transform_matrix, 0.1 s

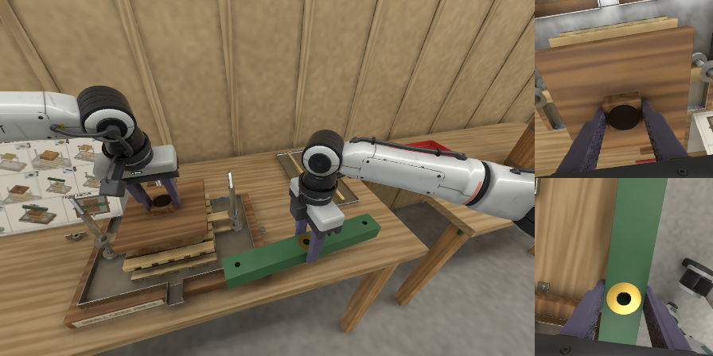R 461 -91 853, 0 0 -100, -94 -34 0, 50. L 529 251 932, 29 9 -95, -27 96 1, 50. Base. Head 0 38. Camera 157 0 1296, 79 0 -62, 0 -100 0
right matrix: 0.344 -0.939 0.001 0.461 -0.939 -0.344 0.000 -0.091 0.001 -0.001 -1.000 0.853; gripper: 0.050
left matrix: -0.918 -0.271 0.290 0.529 -0.255 0.963 0.090 0.251 -0.304 0.008 -0.953 0.932; gripper: 0.050
base: 0.000 0.000 0.000
head: 0.002 0.662

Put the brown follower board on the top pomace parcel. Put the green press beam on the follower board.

right matrix: 0.344 -0.939 0.003 0.461 -0.939 -0.344 0.000 -0.091 0.001 -0.003 -1.000 0.855; gripper: 0.040
left matrix: -0.919 -0.271 0.288 0.529 -0.254 0.963 0.093 0.251 -0.303 0.012 -0.953 0.925; gripper: 0.040
